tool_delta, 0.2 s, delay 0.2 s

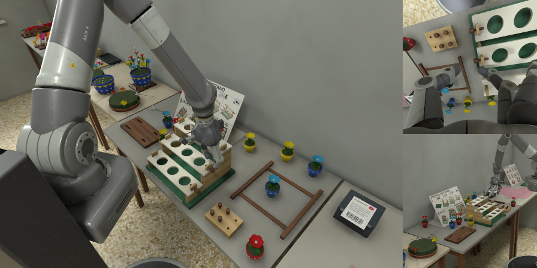R -3 644 642, 7 100 -2, -46 5 89, 39, tips 0 -34 176, 30 124 157, 0 29 178, -30 125 157. Base. Camera 856, -4 63 78, 100 6 0

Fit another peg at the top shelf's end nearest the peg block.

R504431505506490547484t500509499i500498502m500488498r500498502 B500500500
